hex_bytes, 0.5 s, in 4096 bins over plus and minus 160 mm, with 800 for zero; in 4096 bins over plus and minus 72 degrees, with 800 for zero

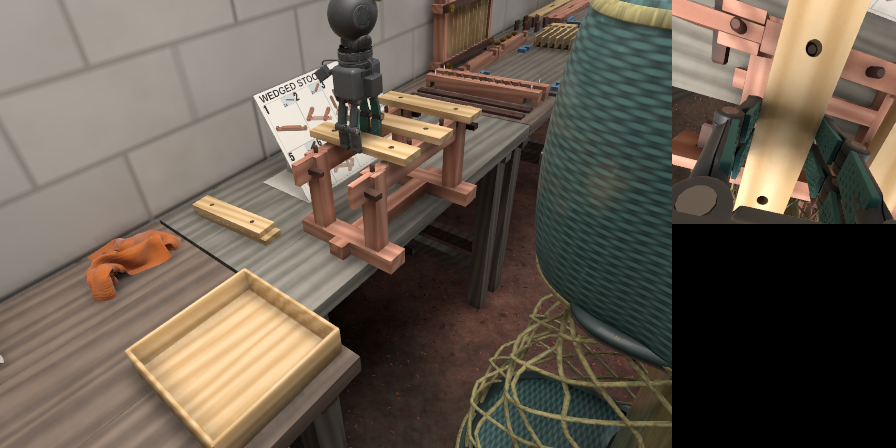R 12 393 837, 0 100 0, 67 0 74, 51. Base. Camera 1438, -6 59 81, 100 10 0

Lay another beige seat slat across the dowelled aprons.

8047FE870800800800A0B800800800
